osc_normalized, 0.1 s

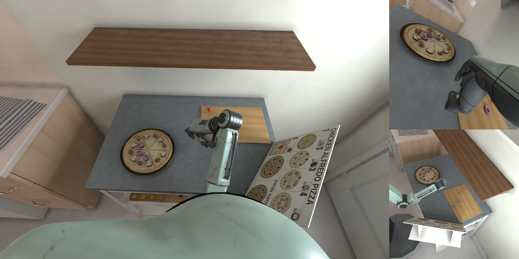R 510 216 59, -1 1 -100, 17 98 1, 20, tips 22 29 129, 22 84 130, 8 52 90, -13 49 80. Base. Head 26 54. Camera 96 32 772, 53 26 -81, 44 -90 0

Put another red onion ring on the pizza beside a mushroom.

[0.095, -0.104, -0.001, -0.001, 0.001, -0.103, 0.65, 0.000, 0.000, 0.000, 0.000, 0.000, 0.000, 0.000, 0.000, 0.000, 0.000, 0.000, 0.000, 0.000, 0.000, 0.000, 0.000, 0.000]
